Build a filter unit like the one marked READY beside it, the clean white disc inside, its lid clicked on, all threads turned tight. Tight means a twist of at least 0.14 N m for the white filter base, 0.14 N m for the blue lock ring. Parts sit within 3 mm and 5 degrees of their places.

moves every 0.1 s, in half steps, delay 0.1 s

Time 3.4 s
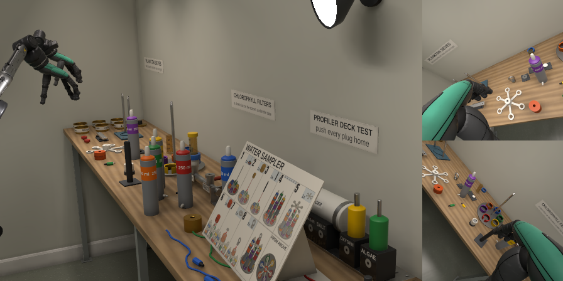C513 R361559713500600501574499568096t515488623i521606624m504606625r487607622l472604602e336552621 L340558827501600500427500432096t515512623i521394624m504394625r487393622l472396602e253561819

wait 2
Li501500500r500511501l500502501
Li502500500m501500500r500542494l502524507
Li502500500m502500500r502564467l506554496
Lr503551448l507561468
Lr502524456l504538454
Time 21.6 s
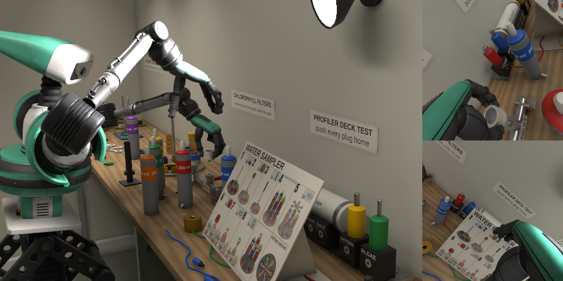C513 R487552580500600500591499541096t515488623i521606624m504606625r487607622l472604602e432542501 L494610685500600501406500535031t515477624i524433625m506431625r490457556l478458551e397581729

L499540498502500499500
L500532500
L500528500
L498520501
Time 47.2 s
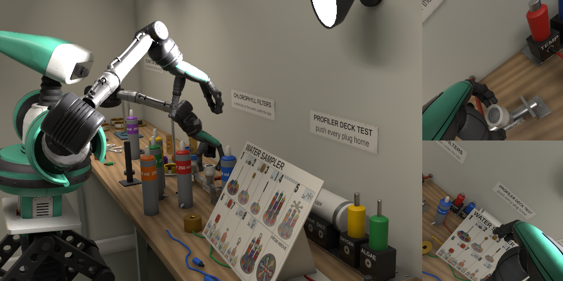C513 R487552580500600500591499541096t515488623i521606624m504606625r487607622l472604602e432542501 L493622686493600495413491451046t515484625i524423625m506422626r490460566l479461559e405558725

L499500498501384502500e569492432
L498500497500384503500
L499498498501384502500e560508428
L496502498500384503500
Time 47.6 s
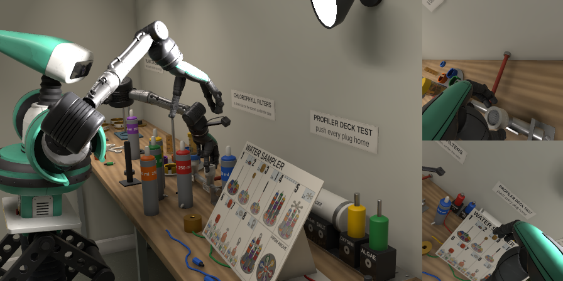C513 R487552580500600500591499541096t515488623i521606624m504606625r487607622l472604602e432542501 L494621687500600491479491403046t515484625i524423625m506422626r490460566l479461559e418557712

L496500498500384503500
L496500498500386503500e540520432
L498500497498390501500e533508435
L499498498500408500500
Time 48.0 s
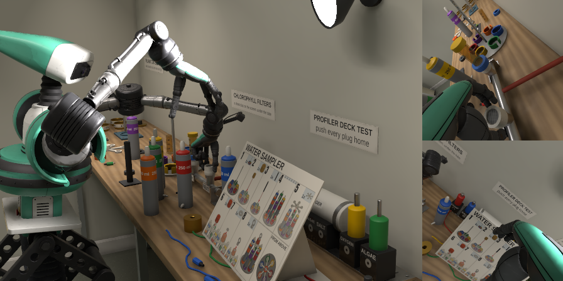C513 R487552580500600500591499541096t515488623i521606624m504606625r487607622l472604602e432542501 L494622686506600493560491420046t515484625i524423625m506422626r490460566l479461559e428562699

L499500498500430500500e517504461
L499500498500462500500
L500496500500488500500
hold
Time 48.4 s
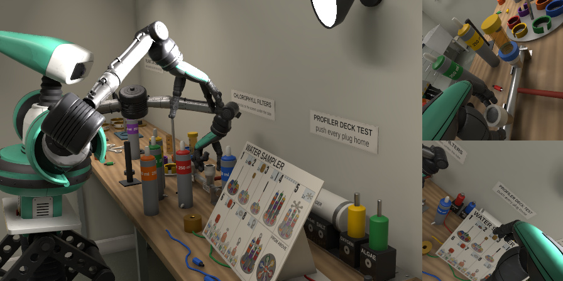C513 R487552580500600500591500541096t515488623i521606624m504606625r487607622l472604602e432542501 L494622686508600497592491461046t515484625i524423625m506422626r490460566l479461559e432562690

hold
L500500500t500496500i500504500m500504500
Lt500495500i500505500m500506500
Lt500495500i500505500
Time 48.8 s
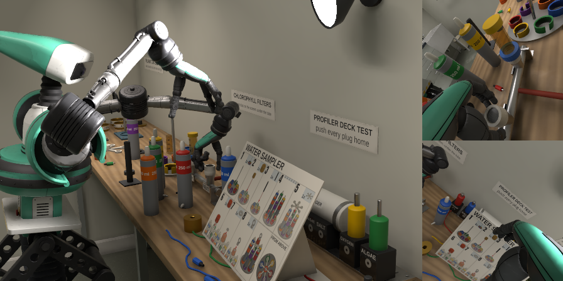C513 R487552580500600500591499541096t515488623i521606624m504606625r487607622l472604602e432542501 L494621686508600497592491462043t515482625i524425626m506424626r490460566l479461559e432562690

Lt500495500i500505500m500506500
Lt500496500i500505500m500501500
Lt500496500i500501500
Lt500494498i499504499m500505498
Lt501482495i499509497m500511496r500499498l500499498
Lt502472491i498515496m499516494r500500497l501500497
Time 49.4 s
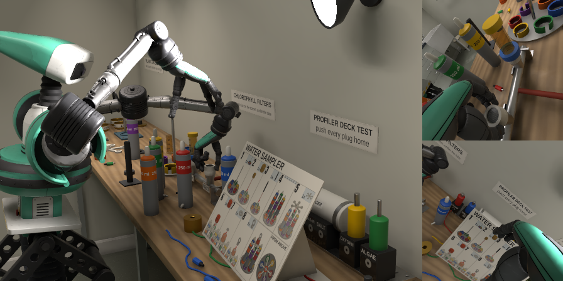C513 R487552580500600500591499541096t515488623i521606624m504606625r487607622l472604602e432542501 L494622686508600497592491462033t515476624i524429626m506428626r490460566l479461559e432562690

Lt503470490i498516496m499517494r500500497l501500497
L500498500500506500500r500500497l501500497
L500498500500528500500r500500497
L501498502499554498500r500500497l500500498
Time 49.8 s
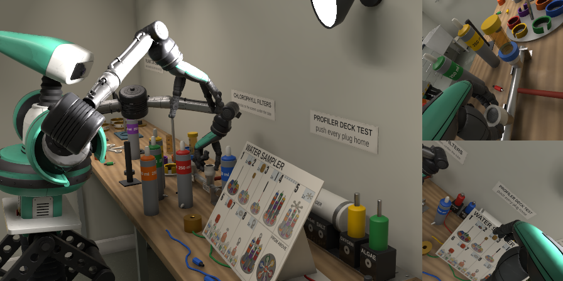C513 R487552580500600500591499541096t515488623i521606624m504606625r487607622l472604602e432542501 L494622686508600497590491458030t515475624i523430625m506430625r490460562l479461555e432562690

L500498503499584498500r500500497l500500498e480466541
L500498503500604500500
L500498503502612499500r500499497l500499498e467458553
L501498504500612500500
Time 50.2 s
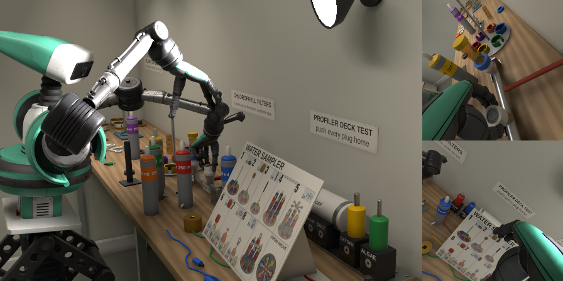C513 R487552580500600501591499541096t515488623i521606624m504606625r487607622l472604602e432542501 L494622686504600492546491412030t516476624i523431625m506430625r491460559l479461553e427556698

L501498504500614500500e452466561
L501498504500614500500t502470489m500514495r499499499l500499499
L501498502500614500500e445484561
L502498503500612500500
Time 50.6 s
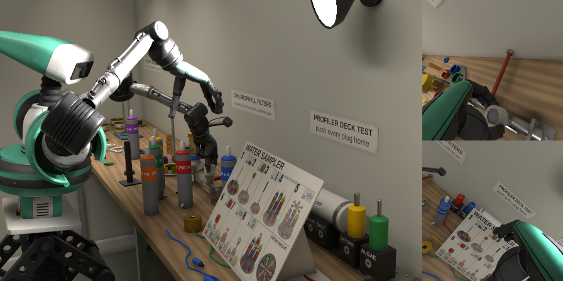C513 R487552580500600501591499541096t515488623i521606624m504606625r487607622l472604602e432542501 L494622686497600492465491407030t516476624i523431625m506431625r490459557l479459552e418550710

L501498504499612498500t501469489r500498499l500499499e437498559
L500498503499612498500
L500498503500610500500
L501498504500606500500e458524537
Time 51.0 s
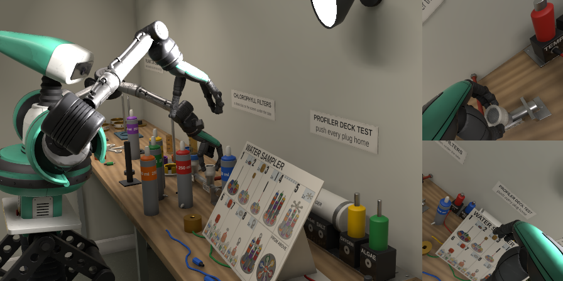C513 R487552580500600501591499541096t515488623i521606624m504606625r487607622l472604602e432542501 L493622686492600497407491464030t517476624i523431625m506431625r490457556l478458551e405549722

L501498504499598498500t500470490
L501498504497592500500
L501498504498590501500
L501498504498590501500e512570504
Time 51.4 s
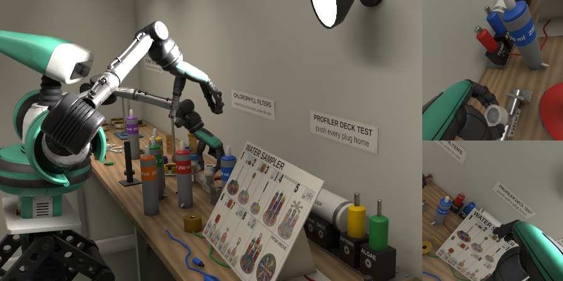C513 R487552580500600501591499541096t515488623i521606624m504606625r487607622l472604602e432542501 L493622686492600504406491534030t517476624i524430625m506431625r490457556l478458551e399556728

L501500504498590501500
L499500506498592501500t499470489
L500500503498590501500
L500500503498578501500
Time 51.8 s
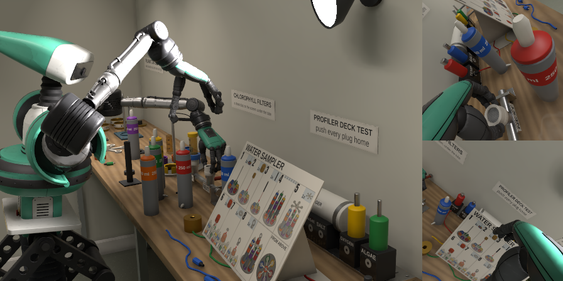C513 R487552580500600501591499541096t515488623i521606624m504606625r487607622l472604602e432542501 L493622686496600509448491585030t517475624i524430626m506430625r490457556l478458551e403567727

L500500503498566501500
L500498503500558503500t498471490i499517495m500515494
L498498501500556503500
L498498501500558503500t495472490
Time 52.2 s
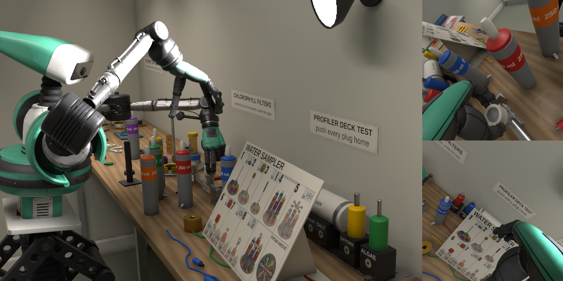C513 R487552580500600500591499541096t515488623i521606624m504606625r487607622l472604602e432542501 L493622686501600509493491599030t518474624i524429626m506430625r490457556l478458551e412571720

L498498501500558503500e541492451
L496498501501558502500
L494498502501556502500t489473490
L494498502501538502500t485473490
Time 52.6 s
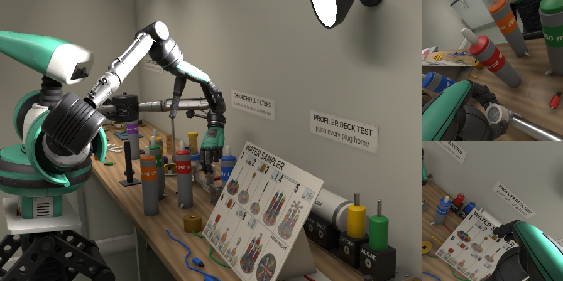C513 R487552580500600500591499541096t515488623i521606624m504606625r487607622l472604602e432542501 L494622686504600508533491594028t525473624i525430625m505431625r490457556l478458551e420571711

hold
L498498501501506502500t483474490
hold
Lt489478493i498513497m501512496
Lt494492498i499505499m501505499
Lt500501500i500499500m500499500
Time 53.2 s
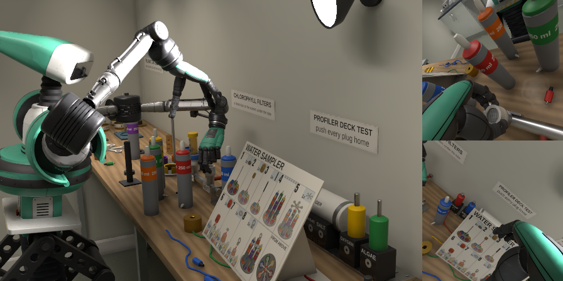C513 R487552580500600500591499541096t515488623i521606624m504606625r487607622l472604602e432542501 L493622686505600508543491590027t525473624i524430625m504431625r490457556l478458551e423571707

hold
Lt499502500i500499500m500498500
Lt499502500i500498500m500498500
Lt498506500i500495500m501495500r500501501l500500501
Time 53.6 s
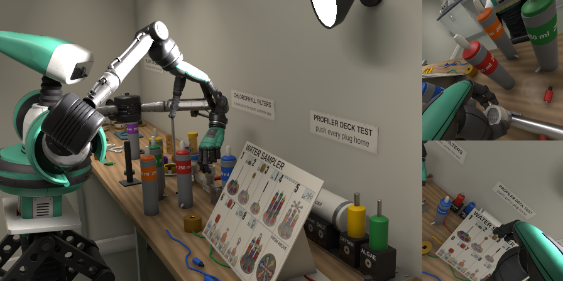C513 R487552580500600500591499541096t515488623i521606624m504606625r487607622l472604602e432542501 L493622686504600508544491589032t526475624i524428625m503428626r490457556l478458551e423570707

L500500500t494511501i500491500m502490500r500502504l500502504
Lt492509501i500494500m502493500r500501503l501503504
Lt493506500i499497500m502497500r500502506l500501504
Lt495502500r500501504l500500502
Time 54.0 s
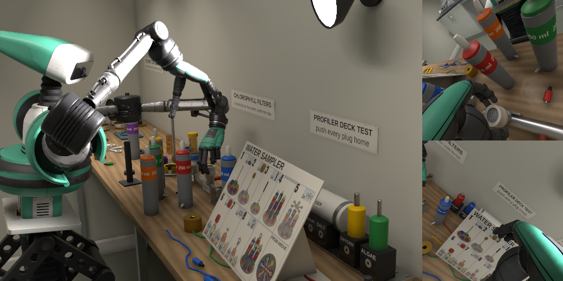C513 R487552580500600500591499541096t515488623i521606624m504606625r487607622l472604602e432542501 L493622686504600508544491589050t519485625i524420625m505420626r490458559l478461554e423570707

Lr500500504l500500502
Lr500500503
Lt499500500l501500502
L500498500r500500502
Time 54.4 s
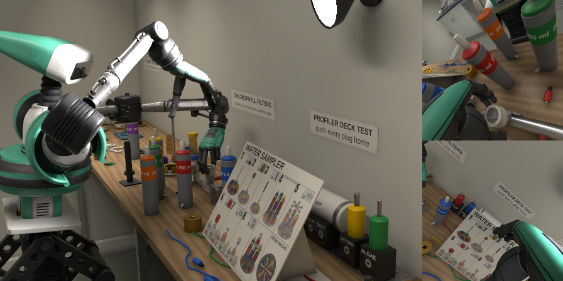C513 R487552580500600500591499541096t515488623i521606624m504606625r487607622l472604602e432542501 L493622686504600508544491589051t516486625i524420625m506420626r490459564l478461557e423570707

L500492500r500500501l500500502e500488500
L500482500r500500501
L500462500
L497446500l501500501
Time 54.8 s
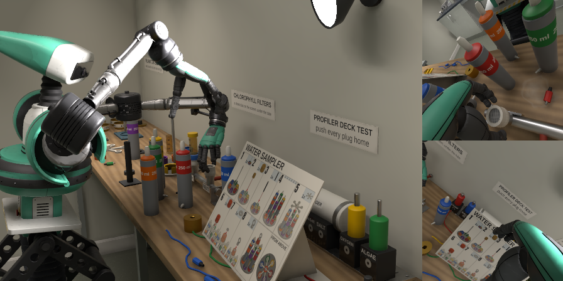C513 R487552580500600500591499541096t515488623i521606624m504606625r487607622l472604602e432542501 L493619686504600508544491589051t515486625i524420625m506420626r490459566l478461559e424569707

L499448498
L500462500
L500480500
L500492500
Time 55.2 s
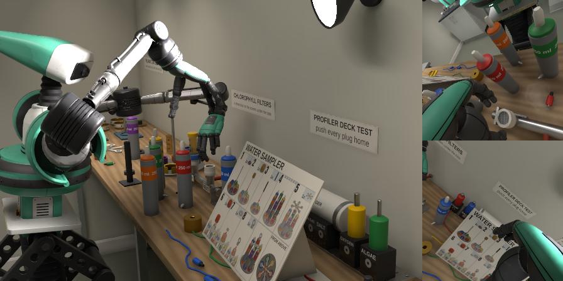C513 R487552580500600500591499541096t515488623i521606624m504606625r487607622l472604602e432542501 L493610686504600508544491589051t515486625i524420625m506420626r490459566l479461559e424565706

hold
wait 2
Lt500502500i500497501m500504498
Lt499510501i497489501m499518489
Lt500519500i495481500m499532471
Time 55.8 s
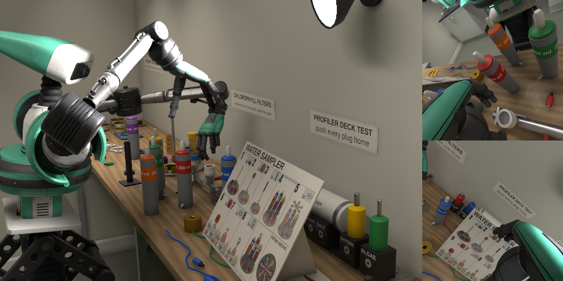C513 R487552580500600500591499541096t515488623i521606624m504606625r487607622l472604602e432542501 L493609686504600508544491589051t515487625i524418626m506423624r490459566l479460559e424564706

Lt500522498i493480498m500528461
Lt500517497i494485497m501517462
hold
Lt500504499m500501491
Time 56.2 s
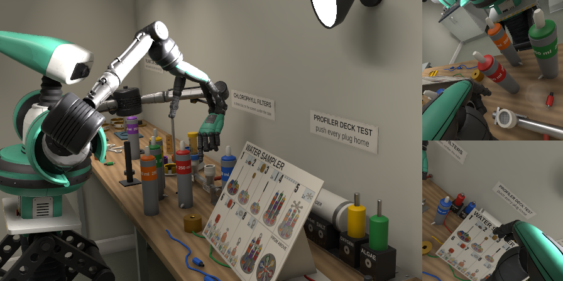C513 R487552580500600500591499541096t515488623i521606624m504606625r487607622l472604602e432542501 L493609686504600508544491589070t515510623i516396624m506456580r490459566l479460559e424564706

Lm500500497
hold
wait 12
L498484501500494500500t500491502i500503501
L498464501499486498500t500485502i500508502
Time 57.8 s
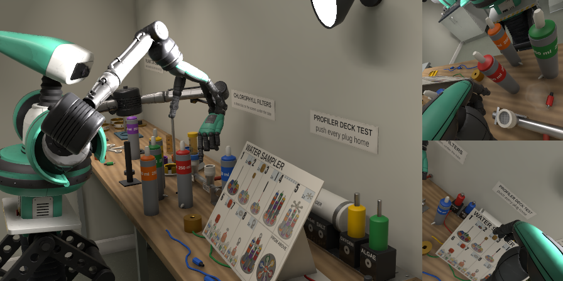C513 R487552580500600500591499541096t515488623i521606624m504606625r487607622l472604602e432542501 L493609686504600508544491589072t515512623i515394624m506456575r490459566l479460559e424564706

L498434501499476498500t500485499i500511501
L496412505497466500500t500488494i500512500e478460521
L493398510496460498500t500489488i500511494e472450527
L491396519498458497500t501489484i500512486
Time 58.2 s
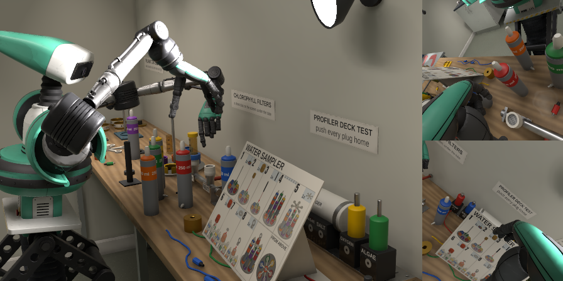C513 R487552580500600500591499541096t515488623i521606624m504606625r487607622l472604602e432542501 L493594687504600508525492596047t515494621i515408625m506456575r490459566l479460559e421559709

L483400532498456497500t501490488i501512484
L476408546498456497500i501510488
L469420564498456497500
L464432574498458497500t500496499
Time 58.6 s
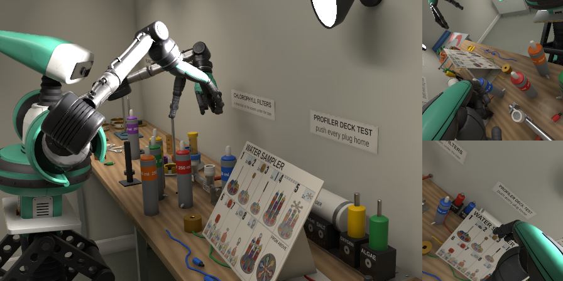C513 R487552580500600501591499541096t515488623i521606624m504606625r487607622l472604602e432542501 L489573695504600508493493599028t516482607i516424608m506456575r490459566l479460559e412551717

L460448585499458498500t500499500e436478541
L456460590499456498500t501495499i501505499m500500498r500500499l500500499
L454468594499456498500t501500500i500502500m500500499r500501500l500501500
L453476597499458498500t500498499i500503499
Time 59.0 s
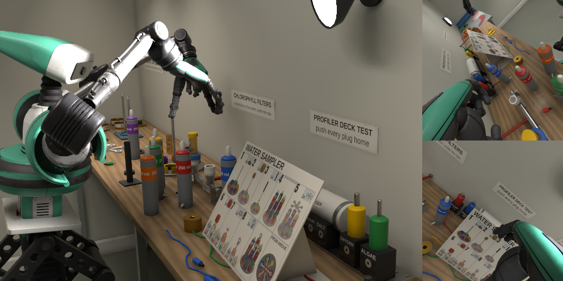C513 R487552580500600501591499541096t515488623i521606624m504606625r487607622l472604602e432542501 L480563713503600507461494592022t516479606i517428607m506456574r490459566l479461559e399546725

L453482597500458497500t500492498i501508498m500500498r500500498l500500498
L453486597500458497500t500501500i500501500m500500501r500499500l500500501e437500525
L453490600500456497500t500501501i499498501l500500501
L452494598500456497500r500500501
